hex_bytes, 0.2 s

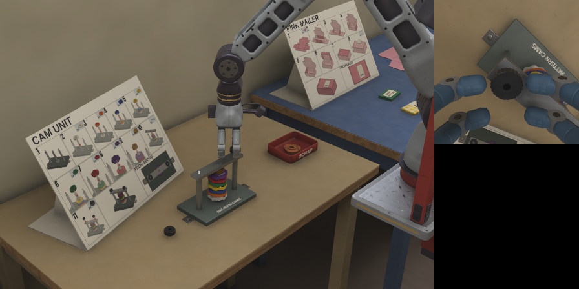R 35 839 1445, 0 100 0, -2 0 -100, 34, tips 18 -25 131, 18 25 130, -18 25 131, -18 -24 130. Base. Camera 1746, 0 49 87, 100 -1 0

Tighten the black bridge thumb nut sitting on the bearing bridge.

8218697F780080F246B99800800800800800800800800800800800800800800800
